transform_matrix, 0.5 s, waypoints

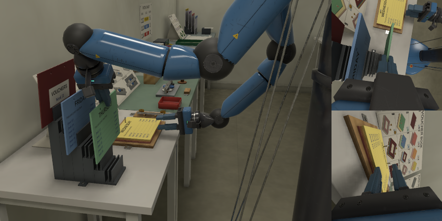R 400 -261 55, 97 -19 -14, 13 -3 99, 28. L 562 10 233, -15 -51 -85, -98 19 6, 5. Base. Camera 415 933 533, -3 -94 -34, -100 3 0
right matrix: 0.194 0.133 0.972 0.400 0.981 -0.027 -0.192 -0.261 0.001 0.991 -0.136 0.055; gripper: 0.028
left matrix: -0.136 -0.979 -0.150 0.562 -0.840 0.194 -0.506 0.010 0.525 0.058 -0.849 0.233; gripper: 0.005
base: 0.000 0.000 0.000

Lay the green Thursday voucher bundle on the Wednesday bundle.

right matrix: -0.038 -0.329 0.944 0.345 0.999 -0.036 0.027 -0.207 0.025 0.944 0.330 0.127
left matrix: 0.314 -0.810 -0.495 0.502 -0.833 0.015 -0.554 -0.101 0.456 0.586 -0.670 0.250; gripper: 0.000
